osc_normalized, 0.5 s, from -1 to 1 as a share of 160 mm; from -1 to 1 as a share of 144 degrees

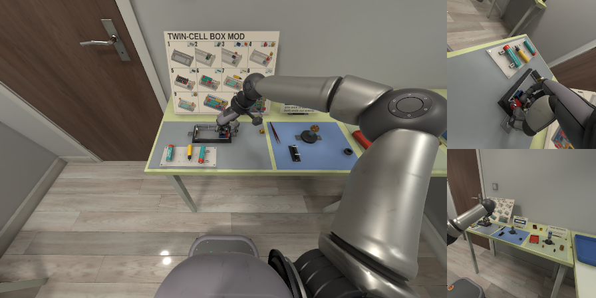R 500 -12 28, 3 -13 -99, -3 99 -13, 7, tips 15 25 90, 15 51 91, 5 38 53, -8 36 47. Base. Camera 123 0 456, 58 1 -82, 1 -100 0

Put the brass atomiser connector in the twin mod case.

[0.039, -0.001, 0.192, 0.050, 0.012, 0.000, 0.81, -0.001, 0.001, 0.006, -0.003, 0.007, 0.005, 0.000, -0.004, 0.042, 0.000, -0.010, 0.037, 0.000, 0.000, 0.000]
